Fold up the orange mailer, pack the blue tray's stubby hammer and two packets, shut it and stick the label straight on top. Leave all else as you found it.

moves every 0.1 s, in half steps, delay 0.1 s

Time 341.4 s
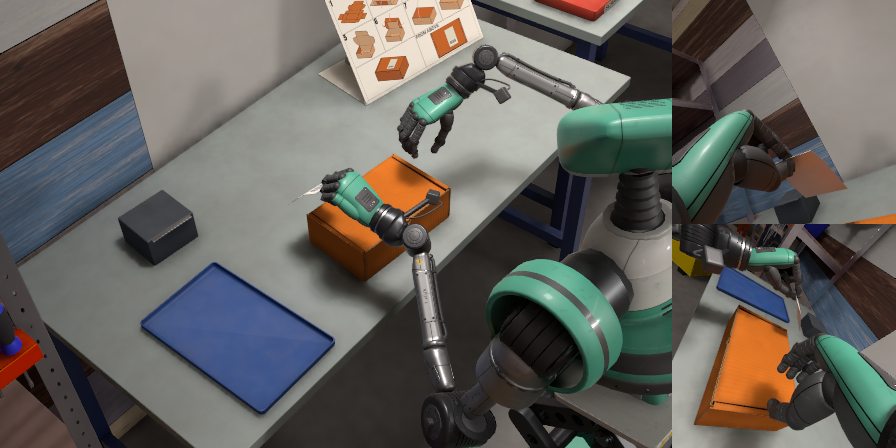C545 R524801598479597489413476457036t515522624i521572625m504572626r488573621l472575610e628786587 L478791564433542561541590483000t515459623i518450625m506455563r490457556l478458551e530826450

R471504516502504500500 L592504557506500496500t505484493e481482547
R469502516500504500500 L590504558506502496500e476476552
R471504516500504500500 L586508554506502496500e490480553
R479504512 L567520541e511492539
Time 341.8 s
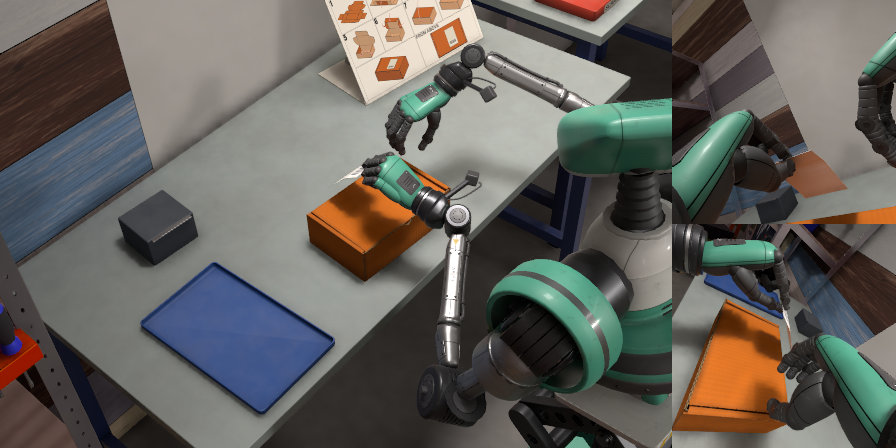C545 R517802602478597489412476459036t515522624i521572625m504572626r488573621l472575610e621784586 L498792576434541563543589487000t516459623i518450625m506455563r490457556l478458551e528823460

R488500507 L546532525e520502521
R494498502500502500500 L527542506
L516548493
L513548485
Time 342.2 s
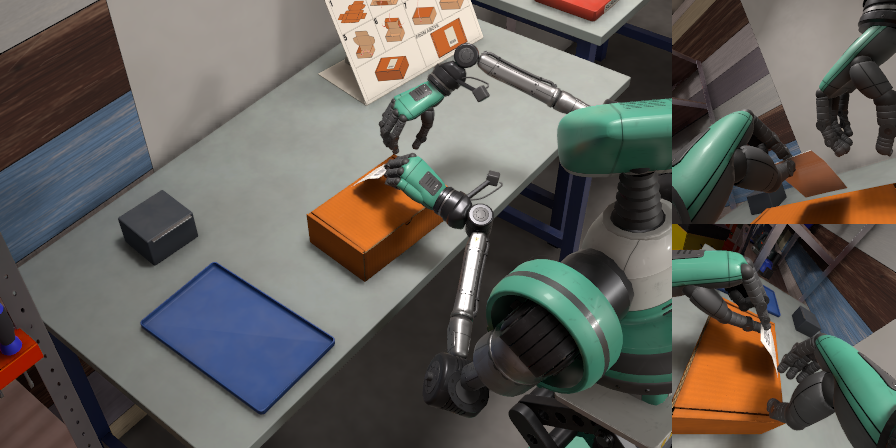C545 R515803603478597490411476460036t515522624i521572625m504572626r488573621l472575610e618784586 L506800581434541563544589487000t516459623i518450625m506455563r490457556l478458551e531823466

L517544483
L519540481
L519536481
L511524487
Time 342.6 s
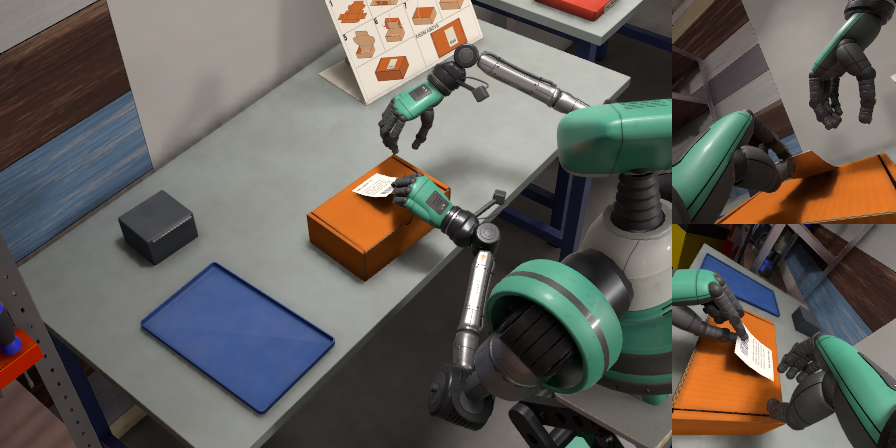C545 R515803603478597490411476461036t515522624i521572625m504572626r488573621l472575610e618784586 L510809577434542563544589487000t516459623i518450625m506455563r490457556l478458551e533825461

L504508496502500500500
hold
hold
R466510474
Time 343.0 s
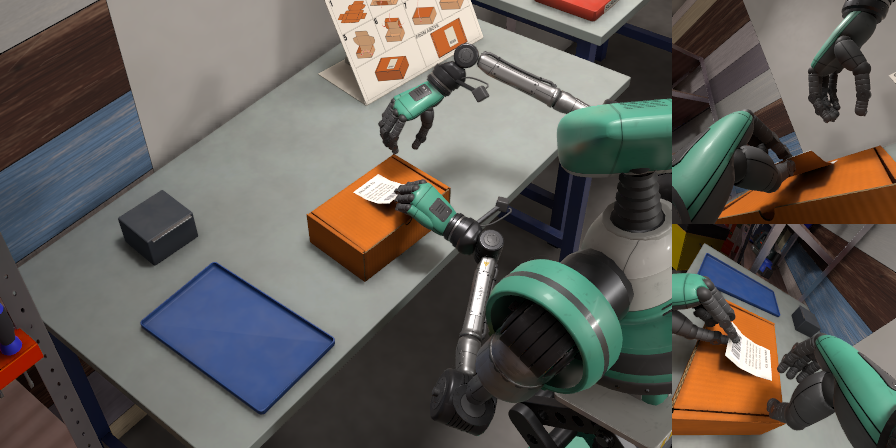C545 R515803603478597490411476461036t515522624i521572625m504572626r488573621l472575610e618784586 L511811576434541563544589488000t516459623i518450625m506455563r490457556l478458551e534826459

R432520451
R415524436
R419526440
R438540450
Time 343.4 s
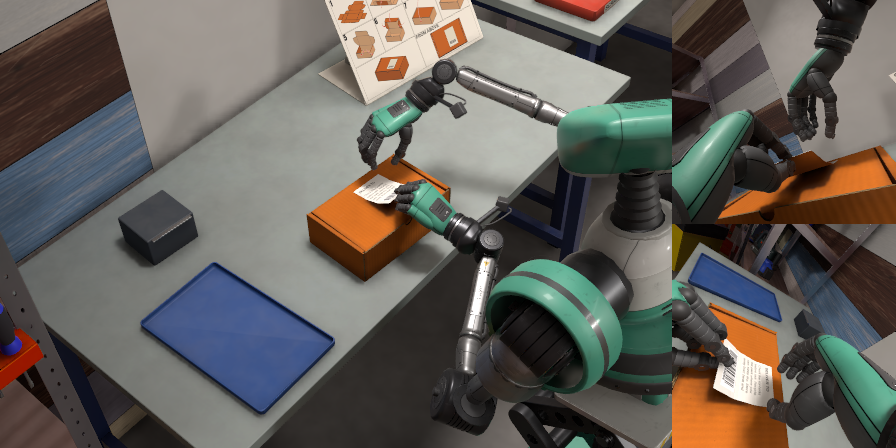C545 R501807593479597490411476460036t515522624i521572625m504572626r488573621l472575610e609784582 L511811576434541563544589488000t516459623i518450625m506455563r490457556l478458551e534826459

R457550465
R479548481500500502500
R493536492
R500518500
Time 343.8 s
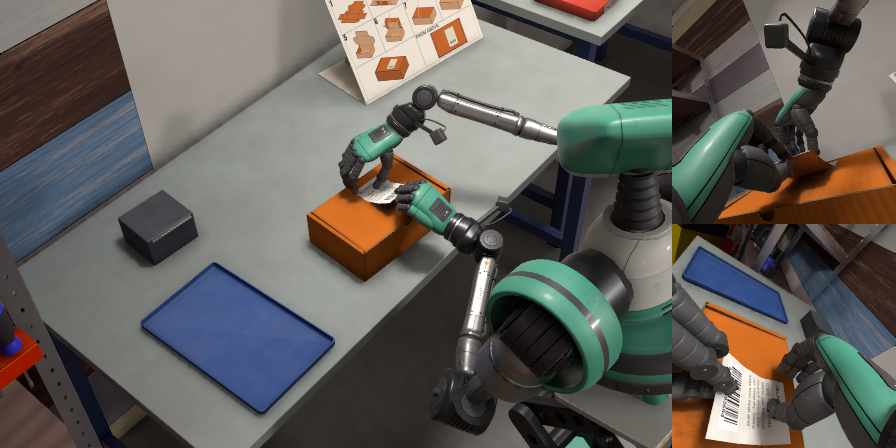C545 R493816587478597490411476460035t516522624i521572625m504572626r488573621l472575610e602787577 L511811576434541563544589488000t516459623i518450625m506455563r490457556l478458551e534826459

R502514500 L500500500
Rt499495501
Rt498494502
Rt498493502 Lt504488496i502517493
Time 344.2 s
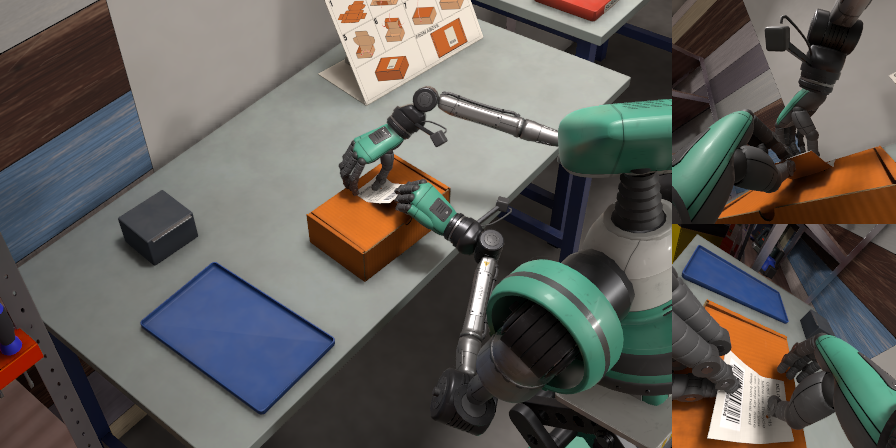C545 R494816587478597490411476460032t516525623i521572625m504572626r488573621l472575610e602787577 L511811576434541563544589488000t516459623i518450625m506455563r490457556l478458551e534826459

Lt501496499i500506498
Rt498492501 Lt500501500i500499500
Rt498491501 Lt500501500
Rt498490501 Lt500502500i500498500
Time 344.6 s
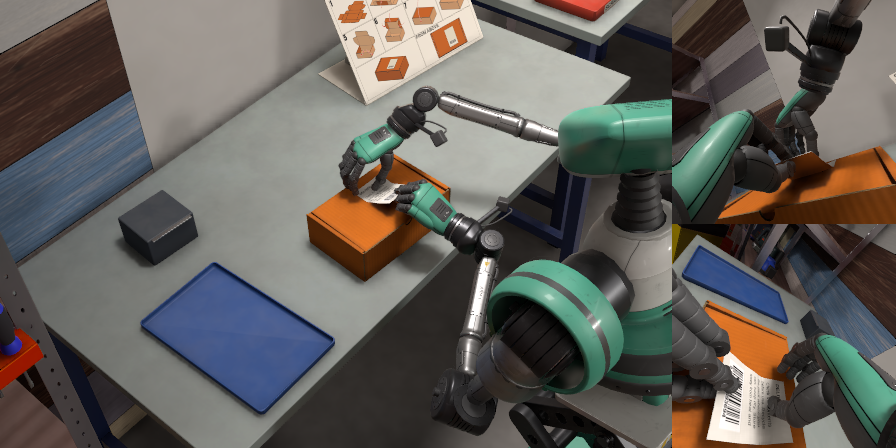C545 R494816587478597490411476460032t516525624i521572625m504572626r488573621l472575610e602787577 L511811576434541563544589488000t516460624i517449626m506455563r490457556l478458551e534826459

Rt498490501 Lt500502500i500498500
Rt498489501 Lt500506500i499493500m500500502r500501501l500501501
Lt500508500i499492500m500501506r500501502l500501504
Rt498489501 Lt500509501m500501504r500502506l500501503
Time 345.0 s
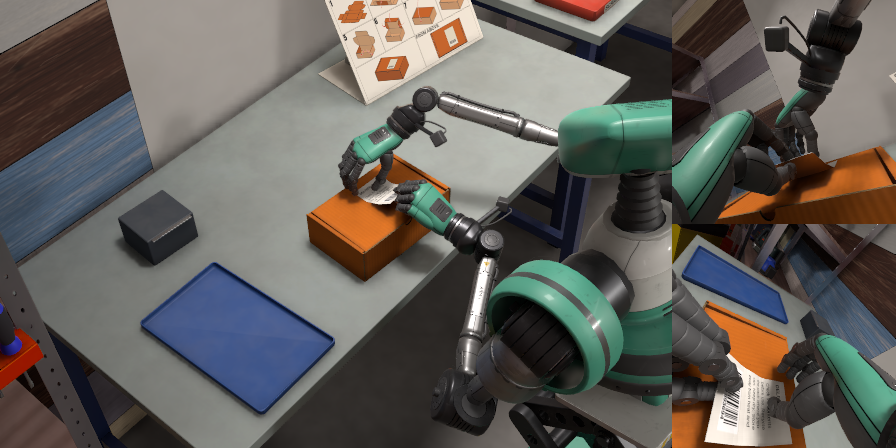C545 R493816587478597490412476460033t515524624i521572625m504572626r488573621l472575610e602787577 L511811576434541563544589488000t515464623i517445625m506455564r490458556l478459552e534826459

Rt498488501 Lt500507501i499496500m500501506r500501504l501501506
Lt500505501m500499504
Rt498488501 Lm500499504r500502503
Rt498487501 Lm500500502r500502503l500500502
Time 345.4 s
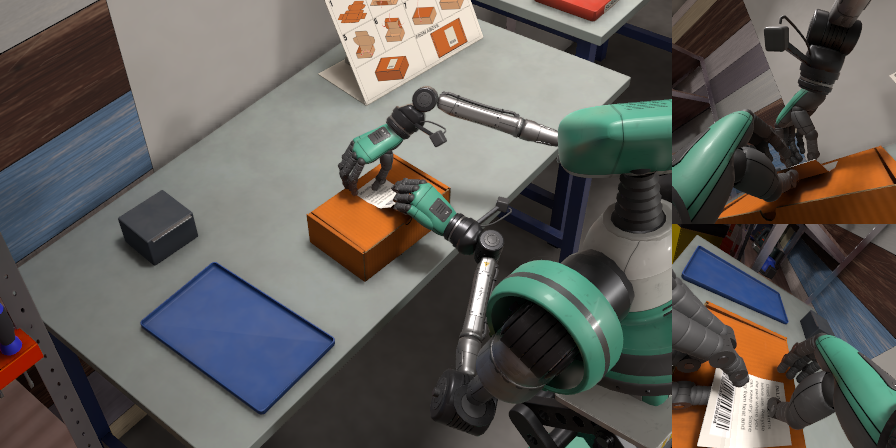C545 R493816587478597490412476460034t515523624i521572625m504572626r488573621l472575610e602787577 L511811576434541563544589488010t515472624i516439625m506456570r490459561l479460558e534826459

Lm500500502r500501503
Lt501500500r500500502
Rt498487501 Lt501499500m500500502l500501501
Lt501498500r500499501
Rt498487501 Lt501498500r500499501
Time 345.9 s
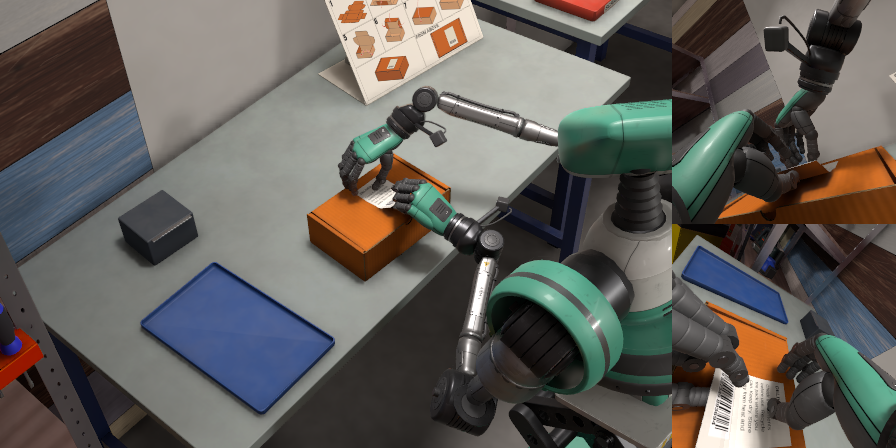C545 R493816587478597490412476460035t515522624i521572625m504572626r488573621l472575610e602787577 L511811576434541563544589488010t515473625i516439625m507456573r490461565l478461559e534826459

Rt498486501 L498502504t500498500
Lt500498500
hold
hold
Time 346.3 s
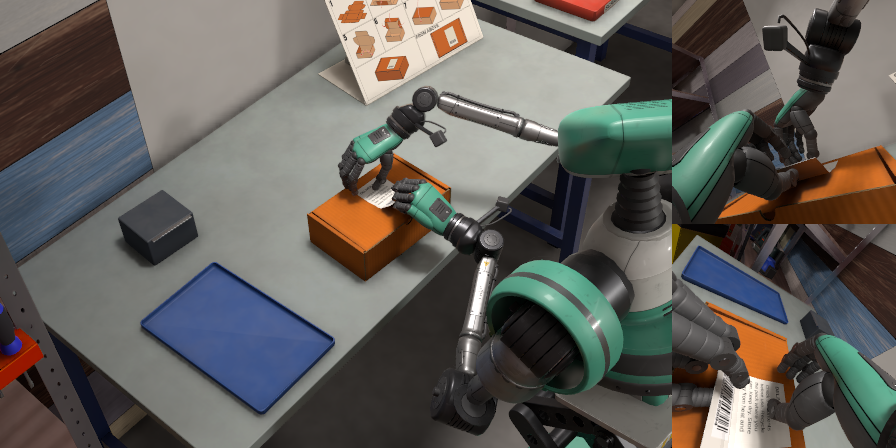C545 R493816587478597490412476460036t515522624i521572625m504572626r488573621l472575610e602787577 L511811576434541563544589488008t515470624i516439625m507456574r490460565l478461560e534826459

L513486487t500499500
L524474472498500498500
L517474463490504495500e494504468
Rt493491501 L501478462481510491500
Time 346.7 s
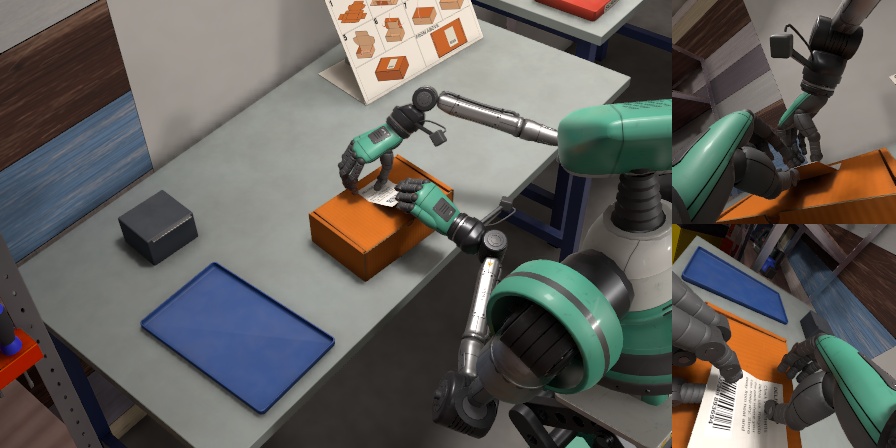C545 R493816587478597490411476460040t519518625i521572625m504572626r488573621l472575610e602787577 L513809573435542563544589487009t516472625i516439625m507456574r490460565l478461560e534826458

Rt491493501 L481484465475514486500t499495498
Rt490495501 L466488472471516484500t498494498
Rt491496500 L458490477469518482500
Rt491496500 L456490477469518482500e450478480
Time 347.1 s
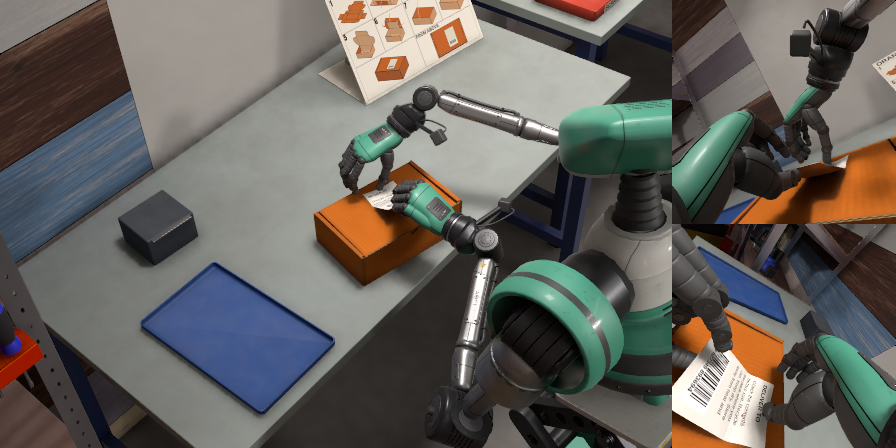C545 R494815587478597490411476461041t518517626i521572625m504572626r488573621l472575610e602787577 L511807567444557560550581469009t517471625i516439625m507456574r490460565l478461560e530826450

Rt494496500 L456490479469518482500t498497499e445472486
Rt497496500 L455492481467516482500e445468492
Rt498497500 L455494483467516482500e446466496
L457496483469518482500t499501500
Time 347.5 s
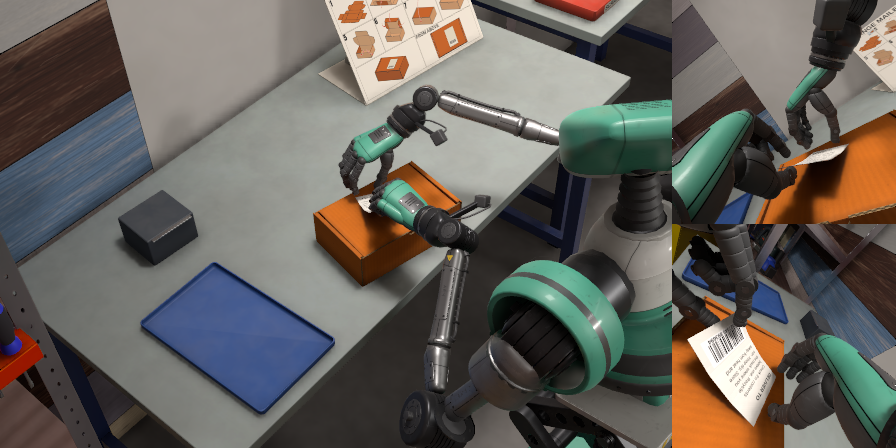C545 R494815587478597490411476460039t511518625i521572625m504572626r488573621l472575610e602787577 L503805561460576551553565446004t514467623i516439625m507456574r490460565l478461560e519820447

Rt500498500 L459504485471518484500t500501500
L461512489473514486500t500502500
Rt501499499 L470534496481510489500t500502501
L480552503t501502501
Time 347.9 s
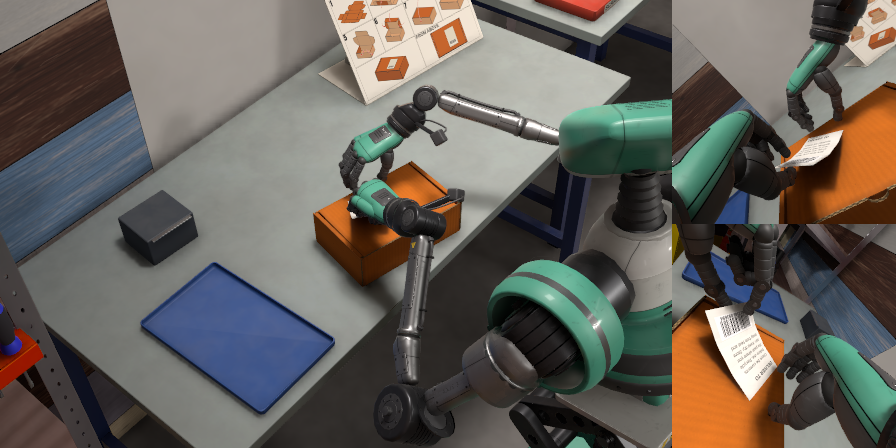C545 R494815587478597491411476460039t512519625i521572625m504572626r488573621l472575610e602787577 L495806557474589537552545427005t514468623i516439625m507456574r490460565l478461560e510814446

Rt501500500 L490554505498502498500
Rt502499500 L496540502
L498522502
Rt503498501 L498514502t502500500
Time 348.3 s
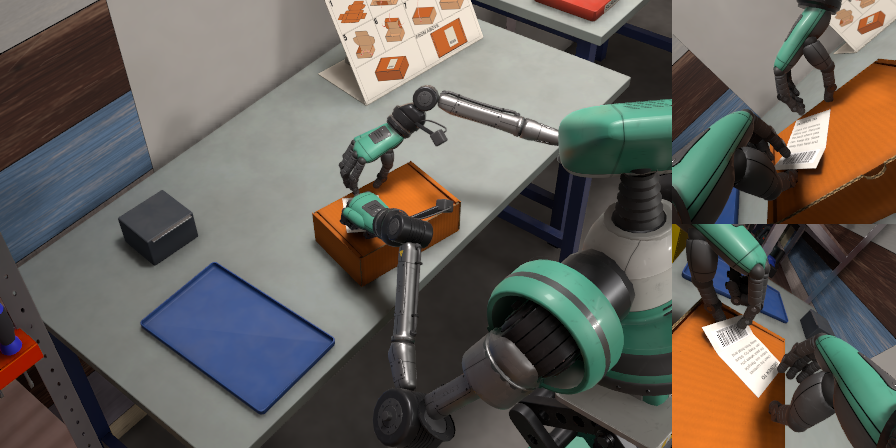C545 R494816587478597491411476460037t512521624i521572625m504572626r488573621l472575610e602787577 L492815557477591534551541425007t514470624i516439625m507456574r490460565l478461560e511814443

Rt504498501
Rt505498502
Rt506498502 Lt503502501
L498506504t503503501
Rt507498501 L500502504502504500500
Rt507498501 L500500506508512503500
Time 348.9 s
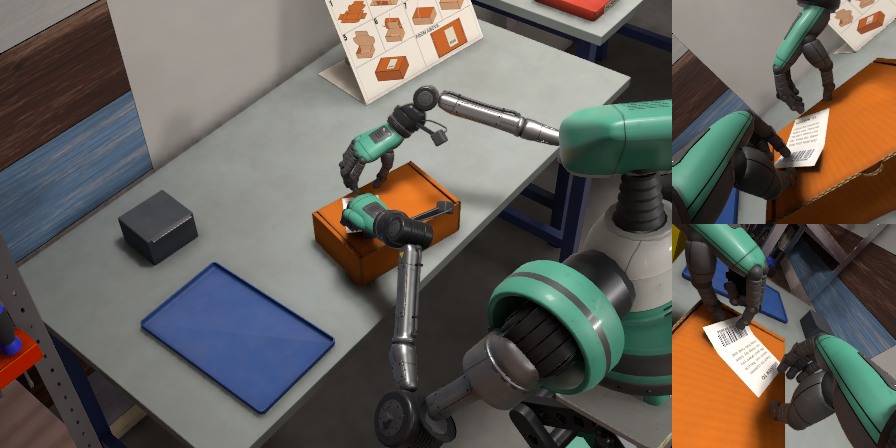C545 R494816587478597491411476460036t512521624i521572625m504572626r488573621l472575610e602787577 L492815557477591534551541424005t514468624i516439625m507456574r490460565l478461560e511814443

Rt507498501 L502500506513518507500t504503501
L502500506517522509500t504501501
Rt507498501 L502502506519524509500t505500501
L502504506519526507500
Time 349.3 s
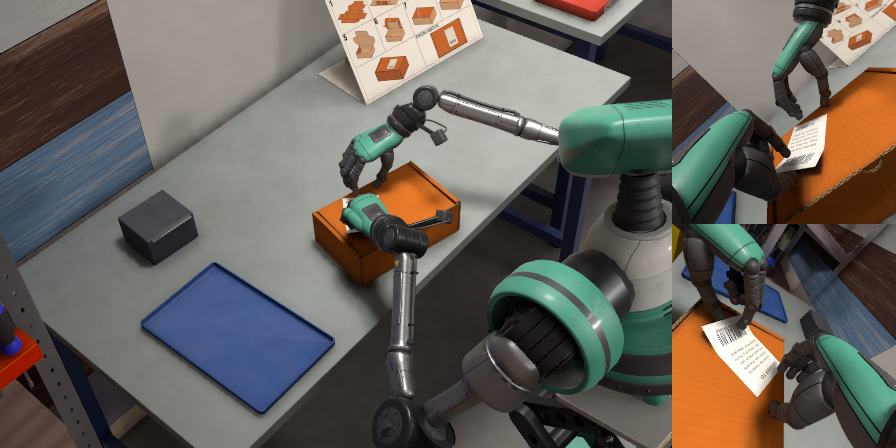C545 R494816588478597491411476460036t514521625i521572625m504572626r488573621l472575610e602787577 L493814558477587543540549423010t513472625i516439625m507456574r490460565l478461560e510813438

L500504506521528507500t505497500
R500518498498500500500t508499500 L500506504522530504500t506496500
L500506504524530504500
L502504506524530504500t506495499
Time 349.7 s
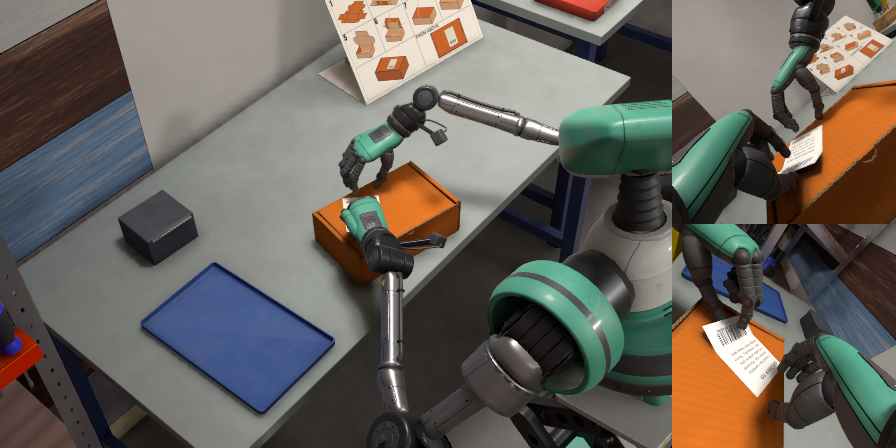C545 R494816588478597491412476460036t514521625i521572625m504572626r488573621l472575610e602787577 L493814558483579559522561424011t514473625i516439625m507456574r490460565l478461560e507810429

Rt507498500 L502504506524528504500t505495499
R500516498 L500504506516518503500t505495499
hold
Rt506498501
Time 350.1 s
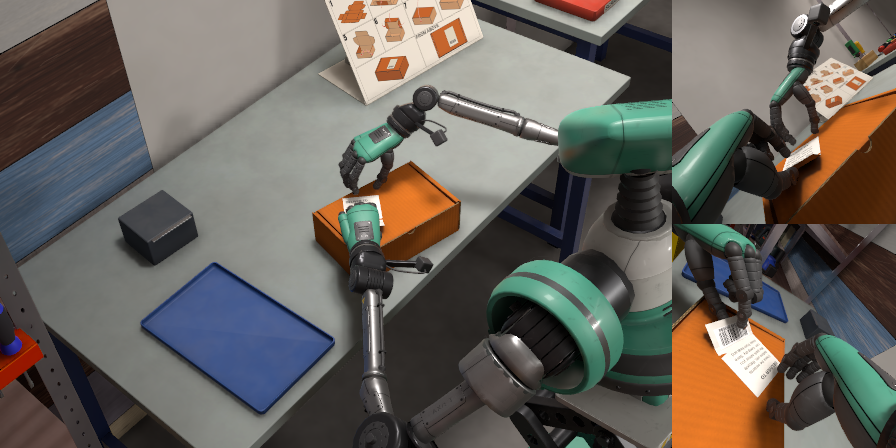C545 R494816588478597491411476460036t516521624i521572625m504572626r488573621l472575610e602787577 L493813559492569572507573432005t516468624i516439625m507456574r490460565l478461560e502803423

Lt503501501
Rt505498501 Lt501503501i500502500
L502508504t499503501i500504500
Rt504498501 L502512504t498503500i500505500
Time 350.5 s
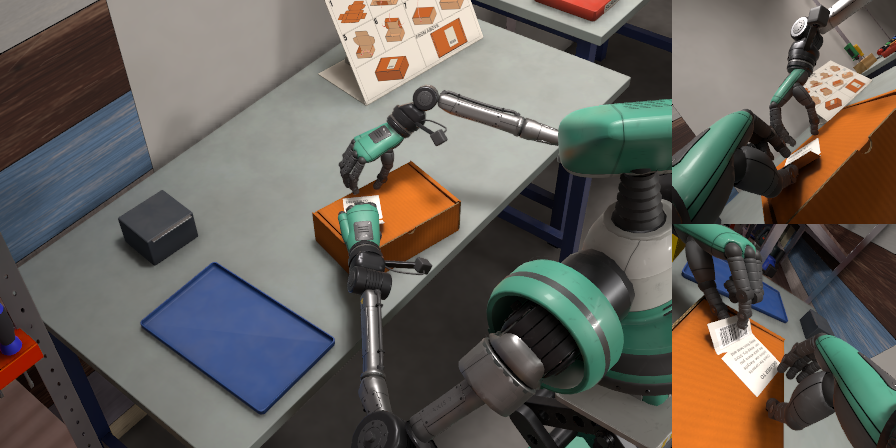C545 R494816588478597491411476460036t516522624i521572625m504572626r488573621l472575610e602787577 L493813559492568573506573432004t517466624i516439625m507456574r490460565l478461560e502802424

Li500505500
Rt504497501 Li500505500
Li501505500
Rt503497501 Lt500499500i500502499
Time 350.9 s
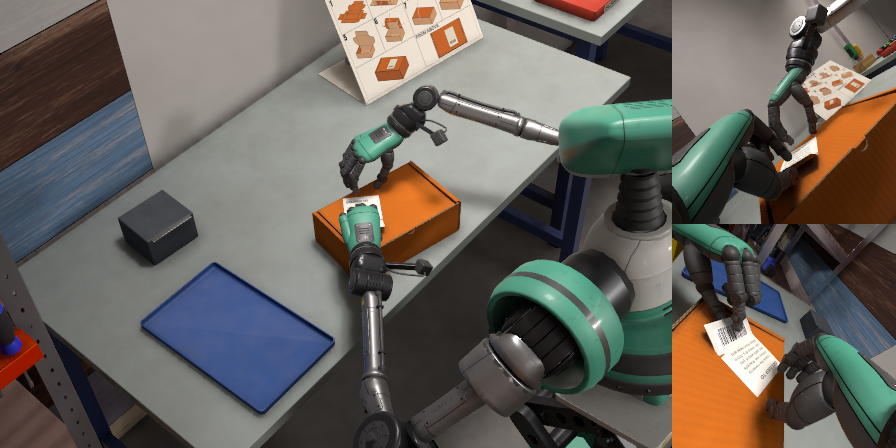C545 R494816588478597491411476460036t516522624i521572625m504572626r488573621l472575610e602787577 L494814559493568573507573432003t515469624i516445626m507456574r490460565l478461560e503803424

Lt500493499i501507497m500500499r500500499l501499499
Lt501486496i502513494m500500497r500500497l501500497
Lt502481494i503517492l501500497
Rt503497501 Lm500500497r500500497l501500497
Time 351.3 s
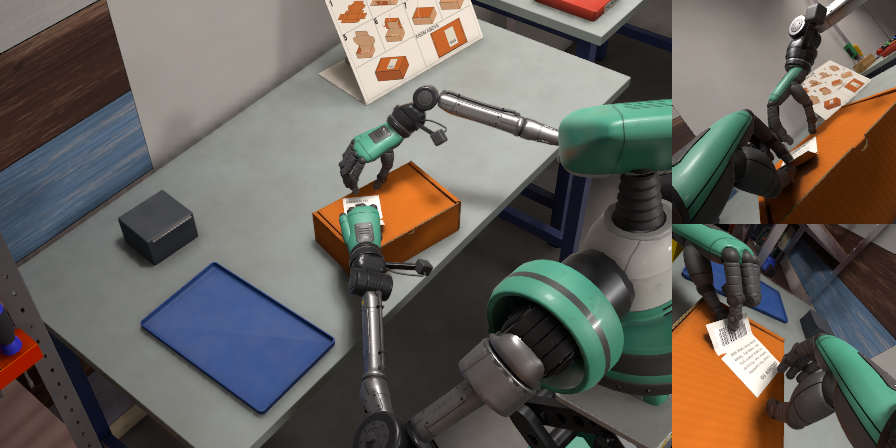C545 R494816588478597491411476460036t516522624i521572625m504572626r488573621l472575610e602787577 L494815559493568573507573432000t515464623i517451624m507456573r490460564l479461559e503803424

Rt502497501 Lt502484494i503516493m500500497r500500497l501500497
Lt502484494m500500497
Li502516492m500500497r500500497l500500498
Li503516492m500500497r499500497l500500498
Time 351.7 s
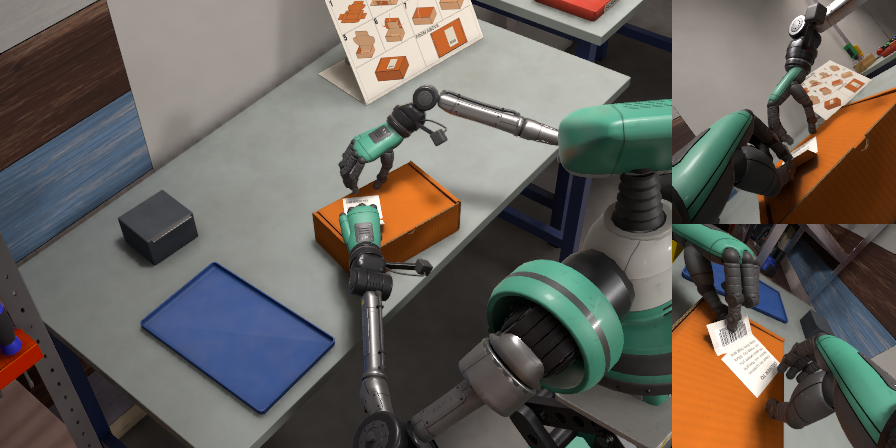C545 R494816588478597491411476460036t516521625i521572625m504572626r488573621l472575610e602787577 L494815559493568573507573432000t515462623i518452624m507456569r491460561l480461555e503803424

L498494506t502483494m500500497l500500498
Rt502497500 L499484510m500500497r500499498l500499498
L497476512
Rt501497500 L497472512m500499498l500499499
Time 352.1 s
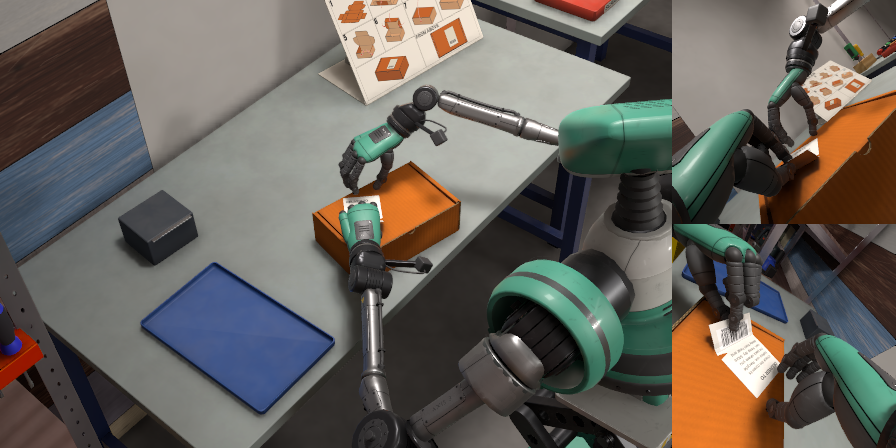C545 R494816587478597491411476460036t516522625i521572625m504572626r488573621l472575610e602787577 L494813560493568573507573432000t515462623i517453624m507456565r490460558l479461553e502803425

L497470512m500499498r499499499l500499499
L497468512
Rt501497501 L495466512
L497464510r500498499l500499499
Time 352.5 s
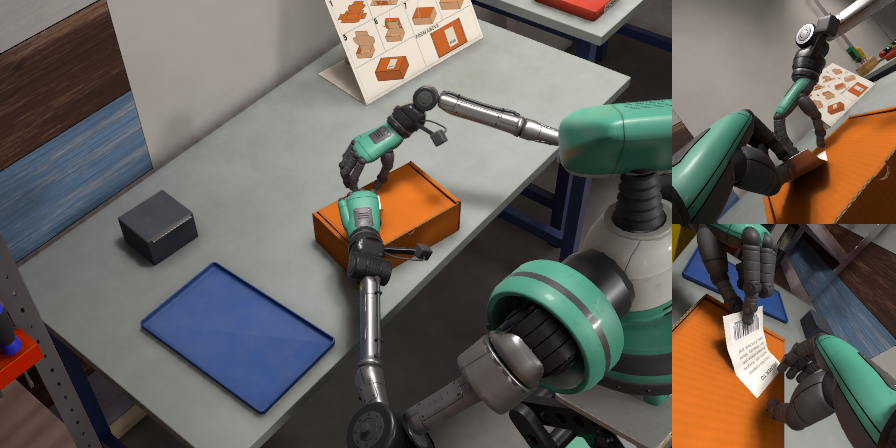C545 R494816587478597491411476460035t516522624i521572625m504572626r488573621l472575610e602787577 L494807562493568573507573432000t515462623i517452624m507455563r490459557l478459552e500801427

Rt498494501 L498458502502498500500
Rt496493501 L500456494502496500500
Rt496492501 L501458490502494500500
Rt495492501 L501458486502494500500
